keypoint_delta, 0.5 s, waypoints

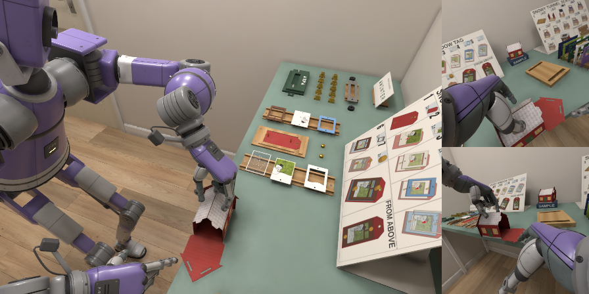R -158 565 245, 22 70 68, 97 -12 -19, 71, tips 15 -12 123, 15 106 124, 6 43 75, -10 40 66. L -16 487 338, -10 97 -24, -90 2 43, 26, tips 15 -18 124, 15 -75 125, 6 -44 74, -10 -40 66. Base. Camera 581, 0 69 73, 100 0 0

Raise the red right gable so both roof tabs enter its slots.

R500500500496500500505499499t500500500i500500500m500500500r500500500 L498512501498500499507499496t500500500i500500500m501500500r501500500 B500500500
